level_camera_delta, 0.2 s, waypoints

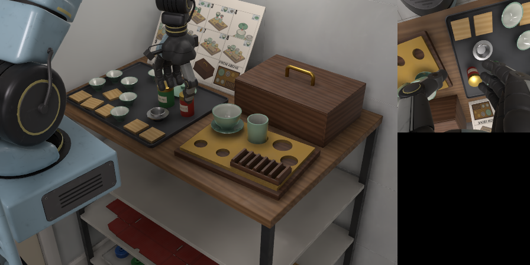R -79 709 1291, -1 100 4, -53 -4 85, 75, tips 0 -50 176, 30 48 178, 0 49 178, -30 49 178. Base. Camera 838, -2 56 83, 100 3 0

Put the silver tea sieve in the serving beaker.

R452512523499487501502t500498500i500501500m500501499r500501500 B500500500
